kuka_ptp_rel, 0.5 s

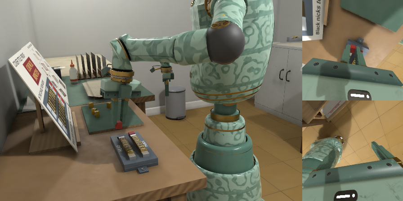R joints -28 53 6 112 74 -88 41, 250 -442 745, 0 1 -100, -1 -100 -1, 110. L joints 31 71 -38 117 92 -100 8, 408 391 890, 14 6 -99, -86 -48 -16, 16. Torso joints 340. Base. Camera 270 1151 1181, 5 -95 -29, -100 -3 -5

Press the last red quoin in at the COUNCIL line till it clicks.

R: PTP_REL {A1 -0.09, A2 0.00, A3 0.05, A4 0.10, A5 -0.04, A6 -0.01, A7 0.06}
L: PTP_REL {A1 -2.26, A2 2.16, A3 0.53, A4 0.24, A5 -1.98, A6 3.72, A7 -7.99}
L: GRIP(0.0)
